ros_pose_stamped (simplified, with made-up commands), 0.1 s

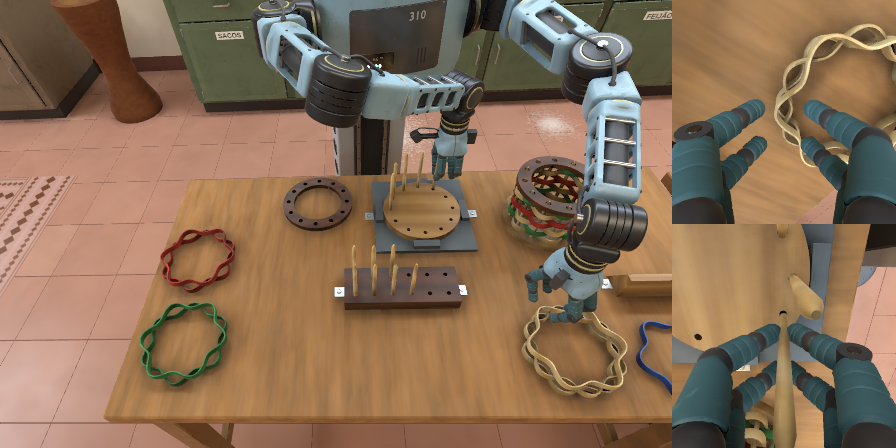R 239 102 80, 0 0 -100, -98 21 0, 3, tips 18 -9 131, 19 10 132, -19 6 130, -19 -6 130. L 612 165 77, 0 0 -100, 95 32 0, 31, tips 19 24 131, 19 -23 131, -19 -23 131, -19 23 131. Base. Camera 894 -263 742, -64 9 -76, 20 98 -5
right_pose: {position: {x: 0.2387, y: 0.1016, z: 0.0800}, orientation: {x: 0.629, y: -0.778, z: -0.001, w: 0.001}}
right_gripper: {position: 0.0027}
right_thumb: {thumb_x: 0.0185, thumb_y: -0.0093, thumb_z: 0.1310}
right_index: {index_x: 0.0186, index_y: 0.0096, index_z: 0.1316}
right_middle: {middle_x: -0.0186, middle_y: 0.0055, middle_z: 0.1299}
right_ring: {ring_x: -0.0186, ring_y: -0.0059, ring_z: 0.1301}
left_pose: {position: {x: 0.6116, y: 0.1652, z: 0.0770}, orientation: {x: -0.585, y: -0.811, z: 0.002, w: 0.001}}
left_gripper: {position: 0.0308}
left_thumb: {thumb_x: 0.0186, thumb_y: 0.0237, thumb_z: 0.1312}
left_index: {index_x: 0.0186, index_y: -0.0233, index_z: 0.1314}
left_middle: {middle_x: -0.0186, middle_y: -0.0234, middle_z: 0.1314}
left_ring: {ring_x: -0.0186, ring_y: 0.0234, ring_z: 0.1314}
base: {forward: 0.0000, left: 0.0000, turn_left: 0.000}

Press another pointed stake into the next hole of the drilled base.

right_pose: {position: {x: 0.2392, y: 0.1010, z: 0.0681}, orientation: {x: 0.629, y: -0.778, z: 0.000, w: 0.001}}
right_gripper: {position: 0.0000}
right_thumb: {thumb_x: 0.0185, thumb_y: 0.0000, thumb_z: 0.1271}
right_index: {index_x: 0.0186, index_y: -0.0059, index_z: 0.1246}
right_middle: {middle_x: -0.0186, middle_y: -0.0044, middle_z: 0.1251}
right_ring: {ring_x: -0.0186, ring_y: 0.0041, ring_z: 0.1254}
left_pose: {position: {x: 0.6116, y: 0.1654, z: 0.0770}, orientation: {x: -0.585, y: -0.811, z: 0.001, w: 0.002}}
left_gripper: {position: 0.0313}
left_thumb: {thumb_x: 0.0186, thumb_y: 0.0235, thumb_z: 0.1313}
left_index: {index_x: 0.0186, index_y: -0.0237, index_z: 0.1315}
left_middle: {middle_x: -0.0186, middle_y: -0.0236, middle_z: 0.1315}
left_ring: {ring_x: -0.0186, ring_y: 0.0237, ring_z: 0.1314}
base: {forward: -0.0001, left: -0.0001, turn_left: 0.000}
